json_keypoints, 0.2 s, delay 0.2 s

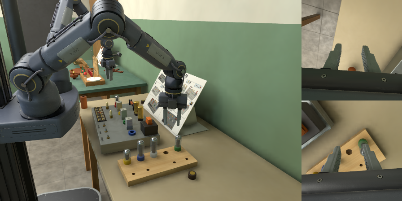R 563 -230 132, 0 1 -100, 93 -37 -1, 42. L 342 421 162, 0 0 -100, 39 -92 0, 39. Base. Camera 292 -1012 538, 21 91 -35, 97 -22 1
{"right": {"points": [563.1, -230.4, 252.5, 534.0, -218.1, 132.7, 591.3, -241.1, 132.3]}, "left": {"points": [341.6, 420.7, 282.2, 353.4, 393.5, 162.3, 330.7, 447.8, 162.2]}, "base": [0.0, 0.0, 0.000]}

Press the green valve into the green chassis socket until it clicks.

{"right": {"points": [581.3, -271.2, 236.8, 552.5, -259.4, 116.8, 609.8, -282.4, 116.7]}, "left": {"points": [341.7, 420.6, 282.2, 353.4, 393.5, 162.2, 330.7, 447.7, 162.2]}}
